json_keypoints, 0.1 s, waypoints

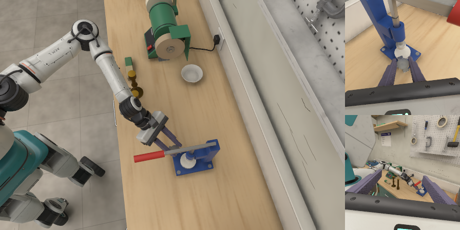R 298 -79 495, 4 100 -7, 99 -4 -11, 128. L 528 451 75, 72 3 -69, 4 -100 0, 36. Camera 635 233 916, -21 36 -91, 83 55 2
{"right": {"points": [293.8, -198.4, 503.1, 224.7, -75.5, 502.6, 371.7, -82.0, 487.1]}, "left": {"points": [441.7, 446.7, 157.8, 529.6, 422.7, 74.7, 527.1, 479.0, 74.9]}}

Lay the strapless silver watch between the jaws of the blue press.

{"left": {"points": [446.3, 447.3, 155.8, 533.3, 441.3, 72.8, 532.4, 461.4, 72.8]}}
